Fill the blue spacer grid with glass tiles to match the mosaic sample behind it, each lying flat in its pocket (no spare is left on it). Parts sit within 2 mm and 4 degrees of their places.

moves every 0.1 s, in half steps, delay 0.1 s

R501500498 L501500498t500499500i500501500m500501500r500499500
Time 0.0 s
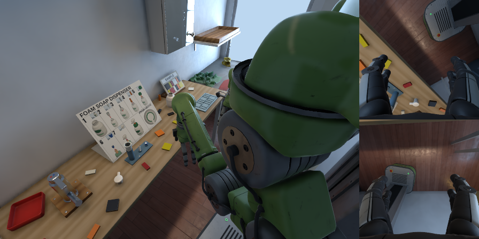C539 R565643430496600499555503584126t518426647i518574647m482574647r482426647e602608367 L504643374501600501529501404126t518574647i518426647m482426647r482574647e531599303

R510502507504496497500 L493504496502502505500t500494500i500506500m500506500r500494500
R524508519508488493500 L480508494502504514500t500488500i500512500m500512500r500488500
R541514539514476487500 L463512492505508525500t500489500i500512500m500512500r500488500
R556520558520468479500 L448516491507510535500t500491500i500511500m500511500r500489500
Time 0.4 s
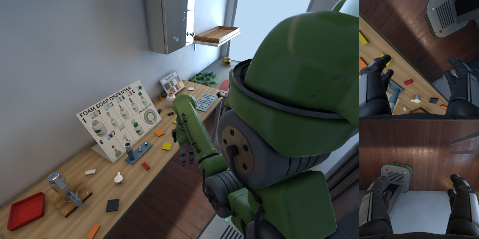C539 R568644433499600503549498587126t518426647i518574647m482574647r482426647e602609367 L501644373494600502526504404114t518565647i518435647m482435647r482565647e531599302

R569524576525460473500 L434514493508514545500t500494500i500511500m500511500r500489500
R577522591531452466500 L425504497511518553500t500495500i500511500m500511500r500489500
R579514601534450464500e503518499 L422490503515520559500t500495500i500511500m500511500r500489500
R575504604536450460500e503504495 L425478506516520560500t500493500i500511500m500511500r500489500e516522452
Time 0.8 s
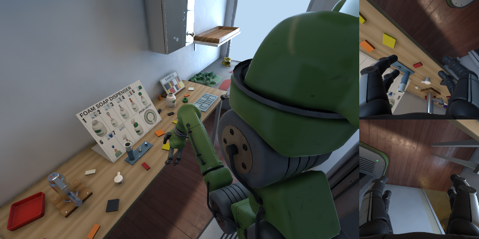C539 R584649452516596524516473595126t518426647i518574647m482574647r482426647e601614369 L485645373461591512511518402092t518556647i518449647m482449647r482551647e534605296

R570494599535452457500 L432462510517522558500t500492500i500504500m500504500r500496500
R566484595534454455500 L440448512517522558500t500491500i500504500m500504500r500495500
R559474591534456452500 L446438513517522558500t500491500i500504500m500504500r500496500
R551466585533458449500 L454428515515524557500t500499500i500507500m500507500r500493500
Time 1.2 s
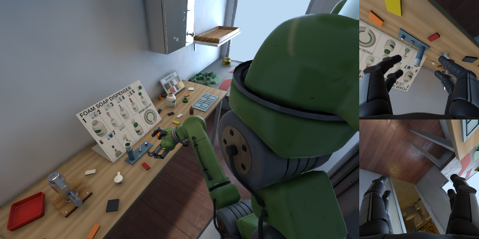C539 R599647474531579554472454584126t518426647i518574647m482574647r482426647e601616369 L470636376430565531485529405074t518546647i518456647m482456647r482544647e537609286

R544458577532460447500 L462420517513524558500t500487498i500527495m500527495r500474495
R539452569530462446500 L471416517512524560500t500499500i500500499m500500499r500500499
R530448560527464442500 L479412514509524561500t500499500i500494500m500494500r500506500
R520444553528466440500 L487410511506524559500
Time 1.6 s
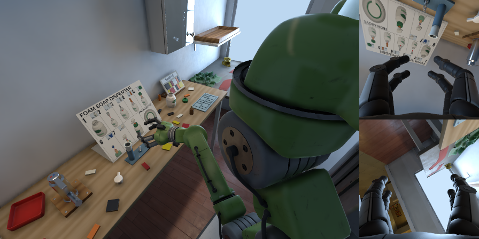C539 R609637492537551578432457560126t518426647i518574647m482574647r482426647e602619369 L461617381418528549457525413055t518539646i518468645m482468645r482532645e540612279

R512442547527468439500 L496412512501522559500
R502442539524468440500 L503418513498520562500
R492442532523470438500 L507424513495518563500
R485444526523472438500 L511430513491518561500
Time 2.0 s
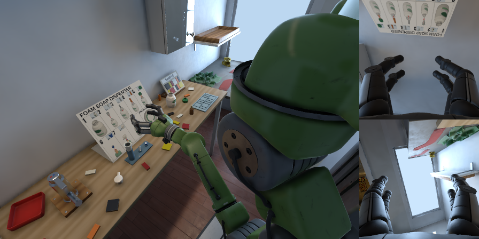C539 R610623502532520593407487534126t518426647i518574647m482574647r482426647e602621369 L461598384422492562437500422065t518541647i518460646m482460646r482540646e542614276

R477448519523472438500 L516440513485516560500
R470450514521474437500 L518452514481514560500
R465454507521474437500 L517464515477510558500
R459460501521474437500 L514474516476508555500
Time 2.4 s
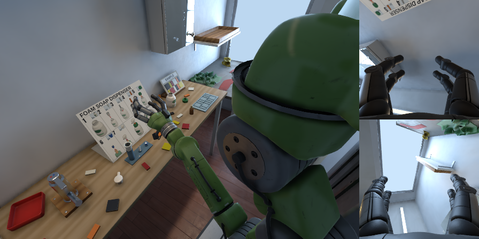C539 R604611507515493599406529516126t518426647i518574647m482574647r482426647e602622369 L465585388439470573437463432065t518541647i518460646m482460646r482540646e544619278

R452466498521476437500 L511484517473508553500
R447472493521476437500 L507494517468506553500
R447480489519476436500 L504508518465504551500
R446486486519476436500 L501516516464504549500
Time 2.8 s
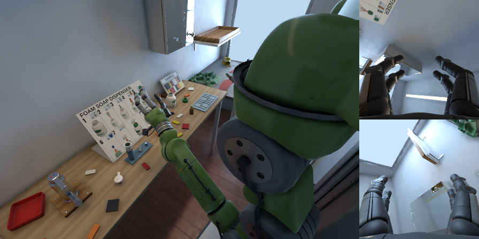C539 R593605506489477597428568508126t518426647i518574647m482574647r482426647e602626369 L467583392456466583457427447066t518541647i518460646m482460646r482540646e543625283

R445492481521476437500 L495524513462502548500
R443498475523476438500 L490532511460500547500
R445506472521476437500 L483538507457500545500
R448516469521474437500 L478544504456498542500
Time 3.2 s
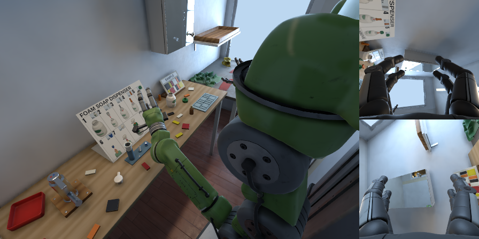C539 R579604502461475589466593511126t518426647i518574647m482574647r482426647e603628370 L466589396468478592488404473066t518541647i518460646m482460646r482540646e541626288

R454524467520474439500 L476548499454498542500
R459528466520474439500 L473550495452498541500
R466532462521472437500 L471550490451498538500
R474536462521472437500 L472550485450498535500
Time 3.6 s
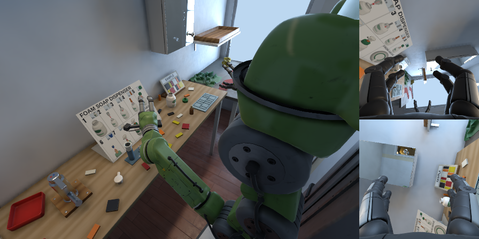C539 R568610495436488576510597524126t518426647i518574647m482574647r482426647e603628371 L460601396470501595520402508066t518541647i518460646m482460646r482540646e537626292

R482538461522472439500 L473552482450500535500
R491540461522470439500 L477550479450500535500
R502538461520470439500 L483546476449502534500
R515534463520470439500 L492542476447504533500
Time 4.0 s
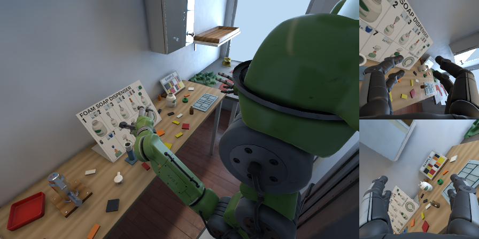C539 R565620486421511560544578544126t518426647i518574647m482574647r482426647e604628373 L455613392466528590545421541066t518541647i518460646m482460646r482540646e534625294

R527528465522468439500 L502536474449506534500
R540520466522468439500 L513532475449508534500
R553504471524470440500 L525522477449510534500
R565492475524472440500 L539514477451514533500
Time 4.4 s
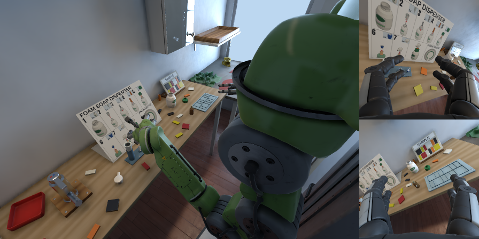C539 R572627479420539546560544567126t518426647i518574647m482574647r482426647e605627378 L455621387460551576564457563066t518541647i518460646m482460646r482540646e533625295

R569482479524476445500 L542506479458516530500
R564474485521482455500 L539500482464514526500
R550474490516486465500 L532496485472510519500
R535480493510490476500 L524496488482508513500
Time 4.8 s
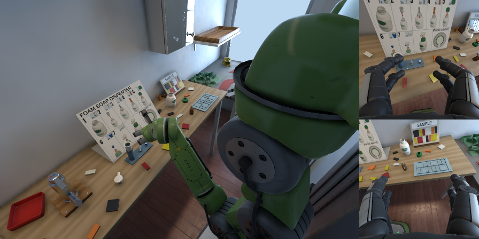C539 R586624475432560543558508581126t518426647i518574647m482574647r482426647e608625383 L464622383454562563577492564066t518541647i518460646m482460646r482540646e535624293

R520488497506494485500 L513496493490504506500
hold
R501498498 L499500497500500500500
hold
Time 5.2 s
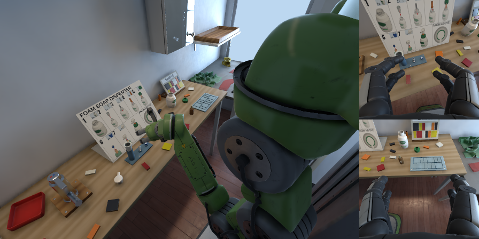C539 R590622475437565543556500583126t518426647i518574647m482574647r482426647e610623386 L466622382453564560579500562066t518541647i518460646m482460646r482540646e535623293

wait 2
R500498496 L502500496
R501498494 L502502496
L502502496
L502500496
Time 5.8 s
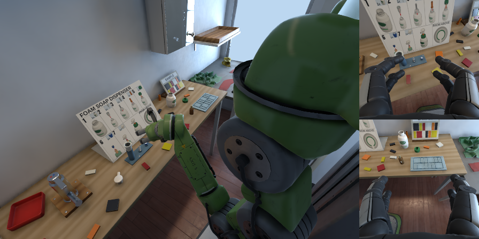C539 R590622474437564543556500583126t518426647i518574647m482574647r482426647e610623386 L466622381453564560579500562066t518541647i518460646m482460646r482540646e536623292

R499498497
hold
B500500501
B502498507
B506496518
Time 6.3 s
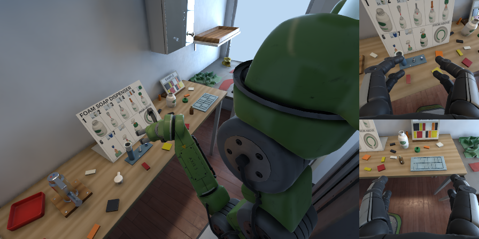C539 R590622474436564542555500583126t518426647i518574647m482574647r482426647e609623386 L466622381452564560578500562066t518541647i518460646m482460646r482540646e536623292

B510493531
B514490543
B517488553
B520486561
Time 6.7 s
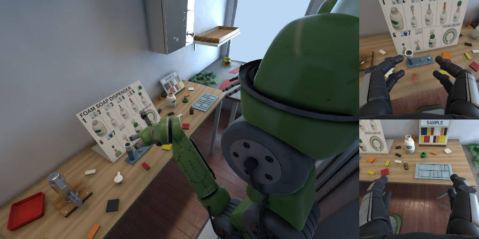C539 R572621479432564536546500589126t518426647i518574647m482574647r482426647e602623393 L459622374446564555571500570066t518541647i518460646m482460646r482540646e537623293

B523485568
B524484572
B525484576
B525483576
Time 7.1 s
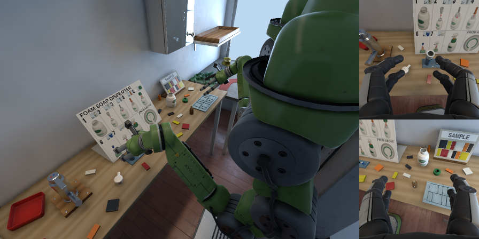C539 R535622486426564521527500596126t518426647i518574647m482574647r482426647e584623406 L446622359436564542555500583066t518541647i518460646m482460646r482540646e540623295

B525484575
B524484572
B522485567
B519487559
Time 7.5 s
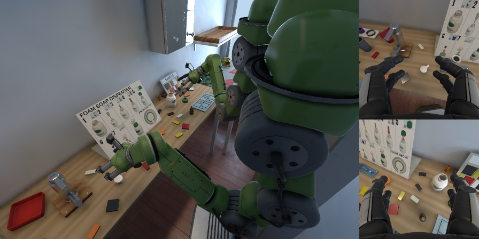C539 R494622483424565504505500600126t518426647i518574647m482574647r482426647e560623417 L437622340428564527535500594066t518541647i518460646m482460646r482540646e542623299

B516489550
B513491540
B509493529
B505496517
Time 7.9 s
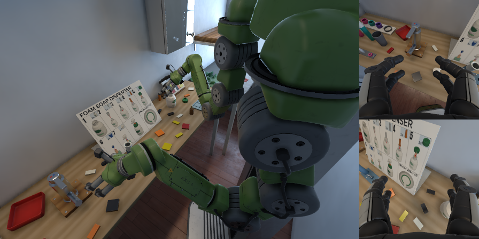C539 R470622477424565493490500600126t518426647i518574647m482574647r482426647e542623421 L433622326425564517522500598066t518541647i518460646m482460646r482540646e544623301

hold
hold
hold
hold
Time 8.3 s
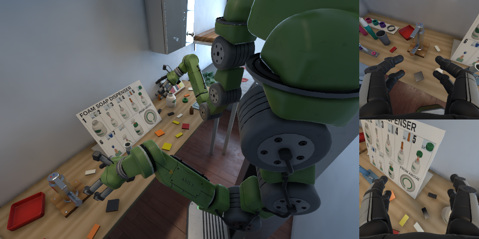C539 R467622476424564491489500599126t518426647i518574647m482574647r482426647e539623421 L433622325425564515520500598066t518541647i518460646m482460646r482540646e544623302

hold
hold
R501506498e500508500 L501508498e500508500
R503520499e500522500 L504522497e500522500
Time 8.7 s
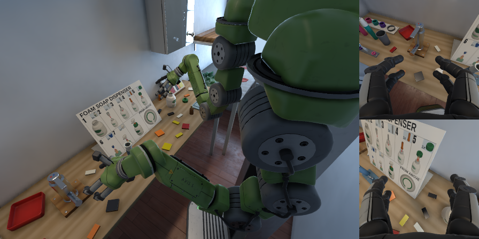C539 R467622476424564491489500599126t518426647i518574647m482574647r482426647e539623421 L433622325425564515520500598066t518541647i518460646m482460646r482540646e544623302

R504536497e501536498 L504536497e502536501
R504548497e502544496 L503546499e503542499
R501554498e503546495 L501554498e505544498
R501546498e501544498 L501548498e503544499
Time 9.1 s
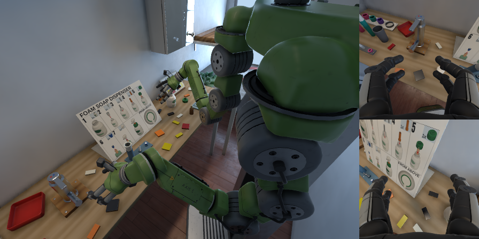C539 R467631475424565491489500599126t518426647i518574647m482574647r482426647e539630421 L433631325425564515520500598066t518541647i518460646m482460646r482540646e544630302

R501540498e500542500 L501542498e500542500
R503534499e498540504 L503534499e497540501
R503522499e497534505 L503522499e493534501
hold
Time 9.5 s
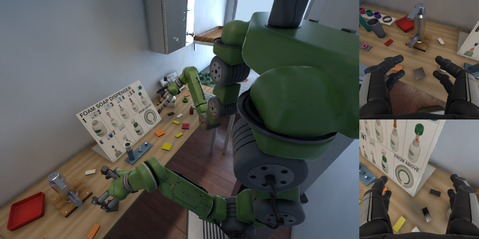C539 R467640476424565491489500599126t518426647i518574647m482574647r482426647e539639420 L433640325425564515520500598066t518541647i518460646m482460646r482540646e544639302

hold
hold
hold
hold
R497506496501500498500 L504500500500492500500
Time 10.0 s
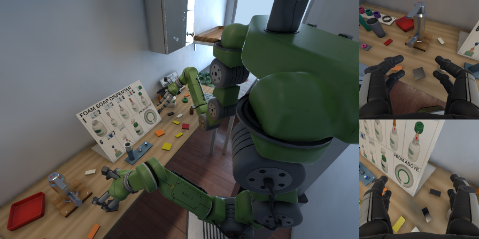C539 R467640476424564491489500599126t518426647i518574647m482574647r482426647e539641421 L433640325425564515520500598066t518541647i518460646m482460646r482540646e544641302

R492516494500498496500 L507500504500482500500
R488536492500494496500 L511506510501472498500
R485556490502490496500 L510518512501466498500
R482572495504486488500 L501550512499466497500
